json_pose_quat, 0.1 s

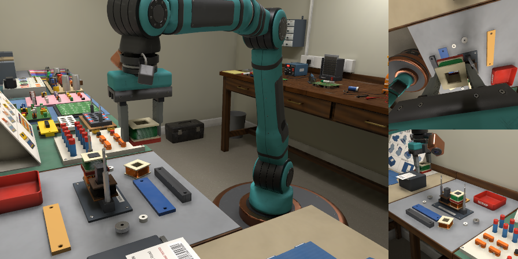R 786 110 190, -2 -7 -100, 96 -28 0, 55. Base. Camera 1139 605 390, -68 -67 -31, -70 71 1
{"arm": {"position": [0.786, 0.110, 0.190], "rotation": [0.022, 0.799, 0.600, -0.028], "gripper": 0.055}, "base": [0.000, 0.000, 0.000]}

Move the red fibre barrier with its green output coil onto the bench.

{"arm": {"position": [0.765, 0.167, 0.157], "rotation": [0.019, 0.799, 0.601, -0.027], "gripper": 0.052}}
